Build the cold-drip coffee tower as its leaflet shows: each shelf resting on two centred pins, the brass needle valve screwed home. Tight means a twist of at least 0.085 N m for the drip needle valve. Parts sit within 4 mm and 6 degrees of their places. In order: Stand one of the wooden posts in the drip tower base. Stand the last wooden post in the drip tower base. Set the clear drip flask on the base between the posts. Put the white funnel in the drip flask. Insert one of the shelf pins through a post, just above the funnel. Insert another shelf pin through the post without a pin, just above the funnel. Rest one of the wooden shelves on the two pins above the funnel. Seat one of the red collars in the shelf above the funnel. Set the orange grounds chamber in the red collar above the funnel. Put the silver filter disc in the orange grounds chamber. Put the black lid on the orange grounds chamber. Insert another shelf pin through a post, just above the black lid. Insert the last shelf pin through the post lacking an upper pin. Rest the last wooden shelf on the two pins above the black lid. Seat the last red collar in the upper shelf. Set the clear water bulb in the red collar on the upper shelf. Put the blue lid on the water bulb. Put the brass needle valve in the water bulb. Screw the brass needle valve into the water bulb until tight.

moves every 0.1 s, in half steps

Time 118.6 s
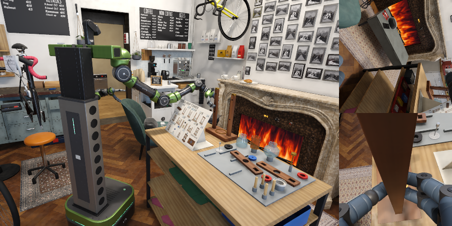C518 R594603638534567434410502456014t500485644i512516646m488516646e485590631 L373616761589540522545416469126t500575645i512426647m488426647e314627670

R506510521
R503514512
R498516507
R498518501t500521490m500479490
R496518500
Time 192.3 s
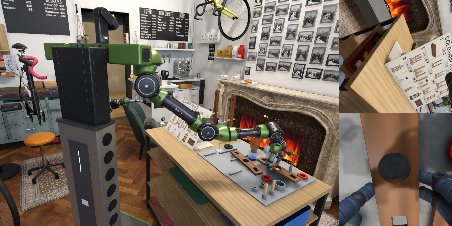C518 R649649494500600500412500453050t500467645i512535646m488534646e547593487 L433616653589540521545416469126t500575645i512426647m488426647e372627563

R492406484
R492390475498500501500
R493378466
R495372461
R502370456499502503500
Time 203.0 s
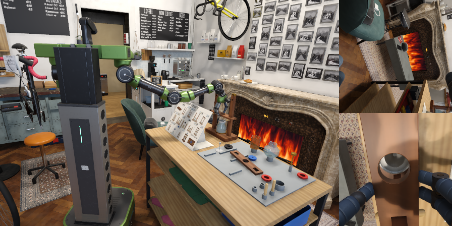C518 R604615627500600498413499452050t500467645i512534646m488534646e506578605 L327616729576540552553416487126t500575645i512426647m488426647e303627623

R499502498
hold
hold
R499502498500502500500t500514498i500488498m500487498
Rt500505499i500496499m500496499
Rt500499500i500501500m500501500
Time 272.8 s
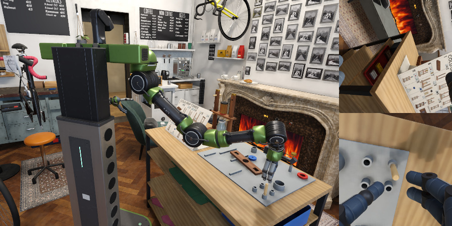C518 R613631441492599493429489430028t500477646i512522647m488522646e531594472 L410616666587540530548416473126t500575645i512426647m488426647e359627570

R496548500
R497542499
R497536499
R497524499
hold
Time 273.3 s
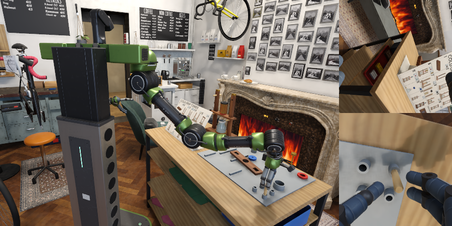C518 R613640441492599493429489430028t500477646i512522647m488522646e530596472 L410616666587540530548416473126t500575645i512426647m488426647e359627570

hold
Rt500504500i500496500m500496500
Rt500505500i500495500m500495500
Rt500505500i500495500
Rt500505500i500495500m500495500
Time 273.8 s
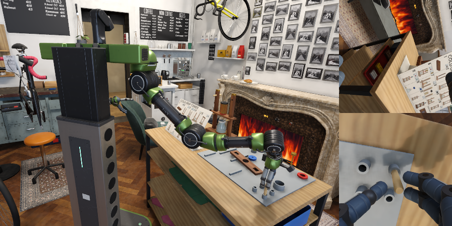C518 R613640441492599493429489430019t500481646i512517647m488517646e529596472 L410616666587540530548416473126t500575645i512426647m488426647e359627570

Rt500505500i500495500m500495500
Rt500505500i500495500m500495500
Rt500505500i500495500m500495500
Rt500505500i500495500m500495500
Rt500505500i500495500m500495500
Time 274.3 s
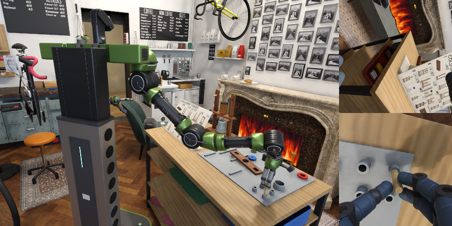C518 R613640441492599493429489430005t500489646i512511647m488510647e529596472 L410616666587540530548416473126t500575645i512426647m488426647e359627570

Rt500505500i500495500m500495500
Rt500501500i500494500m500495500
Rt500502499i500498499m500498499
Rt500505498i500497498m500497498
Rt500506497
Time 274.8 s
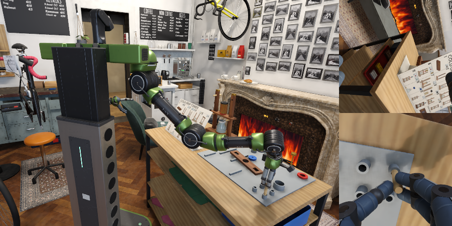C518 R613640441492599493429489430001t500490646i512508647m488508647e529596472 L410616666587540530548416473126t500575645i512426647m488426647e359627570

Rt500507497i500496498m500496498
Rt500506498
hold
hold
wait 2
R498498501
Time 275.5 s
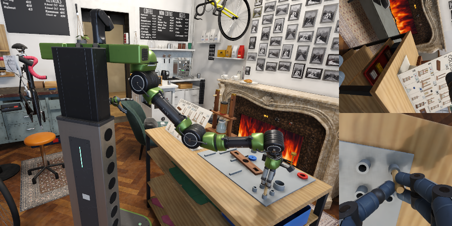C518 R613640441492599493429489430000t500492645i512508647m488508646e529596472 L410616666587540530548416473126t500575645i512426647m488426647e359627570

hold
hold
R496478500
R496456500
R497438499
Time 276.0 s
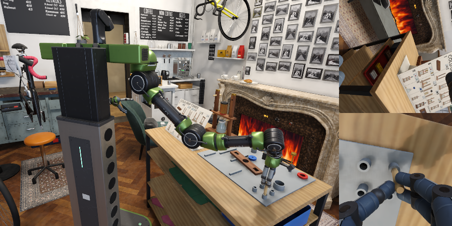C518 R613637441493599493429489430000t500492645i512508647m488508646e530596472 L410616666587540530548416473126t500575645i512426647m488426647e359627570

R497428503501498497500
R495416521500496496500
R492408546498494490500
R486410574497488482500
R479418594497484475500
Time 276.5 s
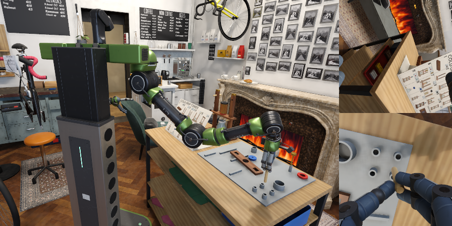C518 R612620448499600491431493428000t500492645i512508647m488508646e530597475 L410616666587540530548416473126t500575645i512426647m488426647e359627570

R476432607496480469500
R474440609495476465500
R474448609494476464500
R473452610493474462500
R473456610495476461500
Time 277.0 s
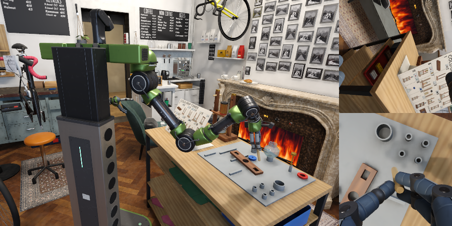C518 R608607471526596489444506417000t500492645i512508647m488508646e522609486 L410616666587540530548416473126t500575645i512426647m488426647e359627570

R471456611495474461500
R471458611495476461500
R470458609495476461500
R468460609495476461500
R467460608495476461500
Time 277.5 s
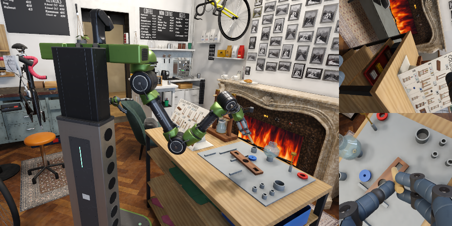C518 R603597496555583493464516408000t500492645i512508647m488508646e511619496 L410616666587540530548416473126t500575645i512426647m488426647e359627570

R468462609495476461500
R467462608495476461500
R469464607495476461500
R469466607495476461500
R469466607495476459500
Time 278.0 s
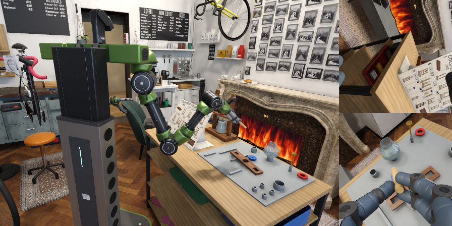C518 R597589520577564501486519403000t500492645i512508647m488508646e499625505 L410616666587540530548416474126t500575645i512426647m488426647e359627570

R469468607495476459500
R470470609495476459500
R470474609495476461500
R473476610497476460500
R474480609497474460500
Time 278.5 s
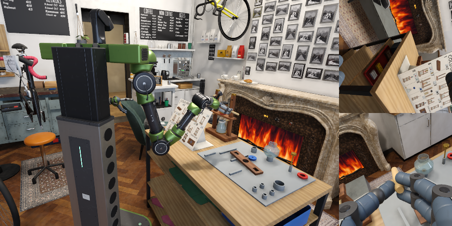C518 R591582544591538514508516402000t500492645i512508647m488508646e486629510 L410616666587540530548416474126t500575645i512426647m488426647e359627570

R477482610496474458500
R480486611496474458500
R485492614497476460500
R491498618495476461500
R501506622497478467500
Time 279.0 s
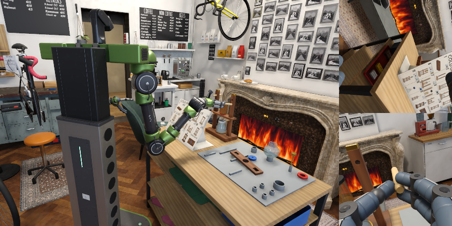C518 R587579570595511530530507405000t500492645i512508647m488508646e478630512 L410616666587540530548416474126t500575645i512426647m488426647e359627570

R513510620498482473500
R529510600499488481500
R539510577
R539504549500496494500
R530502527
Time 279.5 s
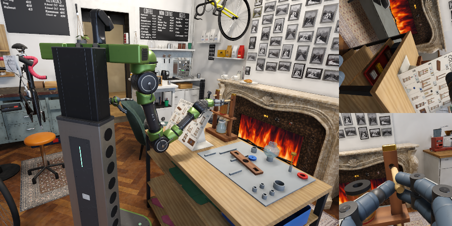C518 R593581591592498538538501408000t500492645i512508647m488508646e485628518 L410616666587540530548416474126t500575645i512426647m488426647e359627570

R517498510
hold
hold
hold
R503502501
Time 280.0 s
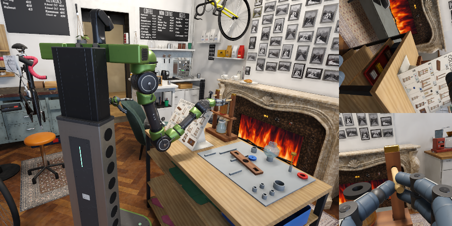C518 R596581592592498539539500408000t500492645i512508647m488508646e487628519 L410616666587540530548416473126t500575645i512426647m488426647e359627570

R508502503
R513502506
R516500507
R519498510
R523498510
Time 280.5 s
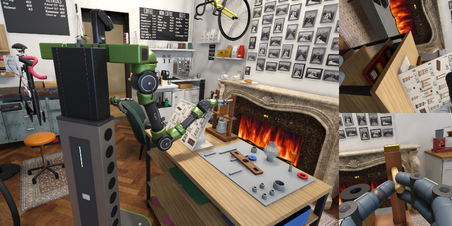C518 R599582594592498539539501408000t500492645i512508647m488508646e489627520 L410616666587540530548416473126t500575645i512426647m488426647e359627570

R527498513499500503500
R530498516
R533498517
R532498515t500504499i500496499
R527498513t500503499m500497499
